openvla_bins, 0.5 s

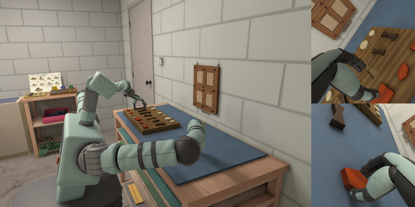R 191 259 1056, 4 96 27, 7 -27 96, 30, tips 13 16 104, 17 58 105, 3 59 105. L -119 39 1471, 3 96 27, -99 7 -14, 50, tips 13 -8 104, 17 -71 106, 3 -71 105. Base. Camera 568, -3 -96 -27

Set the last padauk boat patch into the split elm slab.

123 103 125 128 140 132 47 128 128 128 128 128 128 128 128 128 128 128 128 128 128 128 160 128 128 128 128 128 128 128 128 128 128 128 128
